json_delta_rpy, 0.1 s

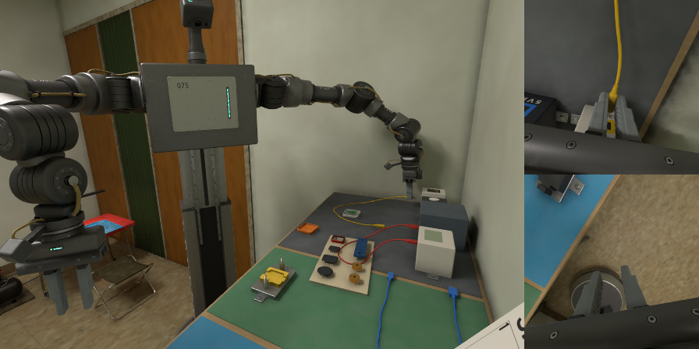R 552 -310 985, 8 0 -100, -5 -100 0, 27. L 232 818 903, 6 3 -100, -62 79 -1, 11. Base. Camera 1020 -136 1284, -91 33 -23, 35 94 -4

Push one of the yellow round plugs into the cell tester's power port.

{"left": {"position": {"x": 1.3, "y": 1.0, "z": -0.3}, "grip": 0.00}}
